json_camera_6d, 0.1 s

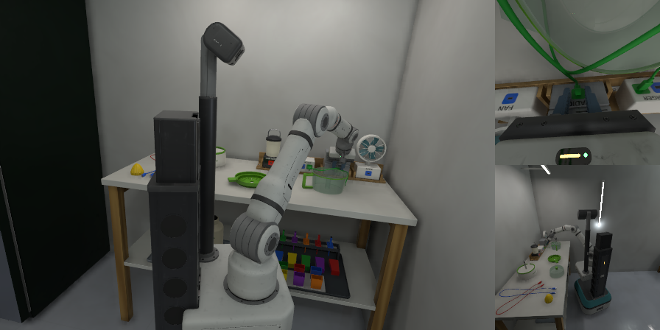R 433 17 1366, 4 68 73, -98 -11 16, 27. Base. Camera 452, 6 -95 -30
{"arm": {"position": [0.433, 0.017, 1.366], "rotation": [-0.184, 0.728, -0.661, -0.982, -0.107, 0.156], "gripper": 0.027}, "base": [0.000, 0.000, 0.000]}

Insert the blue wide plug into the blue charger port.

{"arm": {"position": [0.433, -0.002, 1.351], "rotation": [-0.184, 0.729, -0.660, -0.982, -0.106, 0.156], "gripper": 0.027}, "base": [0.000, 0.000, 0.000]}
